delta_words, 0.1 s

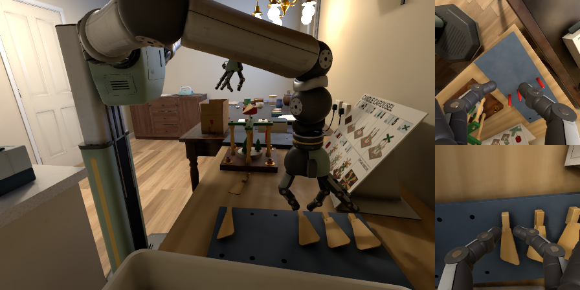R 186 302 440, 3 100 3, 99 -2 -16, 15, tips 0 -17 145, 23 102 130, 0 15 147, -23 100 132. L 90 89 1207, 1 100 0, 84 -1 54, 30, tips 0 25 145, 23 -102 129, 0 -23 147, -23 -101 130. Base. Camera 371, -2 32 95, 100 5 0

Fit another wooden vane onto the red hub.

R left 1 down 17 away 1 open 6t500497500i500499500m500503500r500503497 L right 0 open 1t500500500m500500500r500499499 B500500500
